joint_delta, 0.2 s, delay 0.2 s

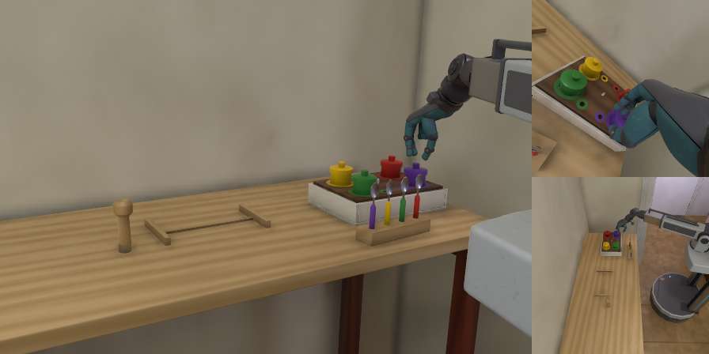R joints 14 90 123 19 -57 -32, 742 -107 157, 1 0 -100, 98 22 1, 28, tips 15 26 122, 24 69 123, 6 69 123, -8 32 77, -19 32 70. Torso joints 713. Base. Camera -462 670 464, 92 -30 -26, -31 -95 2

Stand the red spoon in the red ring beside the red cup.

R479505421503494499500t500499500i500500499m500500500r500500500l501500500
